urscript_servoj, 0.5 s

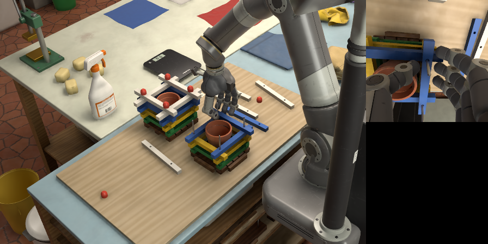R joints 13 20 7 117 -22 50 74, 522 -78 146, 0 -7 -100, 4 -100 7, 24, tips 0 -25 176, 30 23 178, 0 23 178, -30 23 178. Torso joints 746. Base. Camera -416 905 1244, 58 -50 -64, -70 -71 -9
servoj([0.2316, 0.3458, 0.1177, 2.0459, -0.3835, 0.8715, 1.2958])
rq_move(215)
set_thumb([0.000, -0.025, 0.176])
set_index([0.030, 0.023, 0.178])
set_middle([0.000, 0.023, 0.178])
set_ring([-0.030, 0.023, 0.178])
set_torso([0.746])
set_base([0.000, 0.000, 0.0000])

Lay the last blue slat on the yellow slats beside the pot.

servoj([0.2758, 0.2810, 0.1509, 2.0420, -0.3861, 0.9331, 1.0621])
rq_move(208)
set_thumb([0.000, -0.026, 0.176])
set_index([0.030, 0.025, 0.178])
set_middle([0.000, 0.025, 0.178])
set_ring([-0.030, 0.025, 0.178])
set_base([0.000, 0.000, -0.0006])
